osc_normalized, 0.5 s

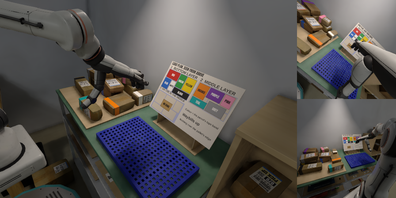R 425 -290 296, 0 0 -100, 100 0 0, 136, tips 22 -53 149, 30 184 147, 5 185 148, -18 186 143, -45 180 115. Base. Camera 86 -726 625, 68 53 -51, 65 -76 8

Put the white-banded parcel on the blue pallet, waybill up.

[-0.011, -0.006, 0.003, 0.000, 0.000, 0.000, -1.00, 0.000, 0.000, 0.000, 0.000, 0.000, 0.000, 0.000, 0.000, 0.000, 0.000, 0.000, 0.000, 0.000, 0.000, 0.000, 0.117, 0.051, 0.000]
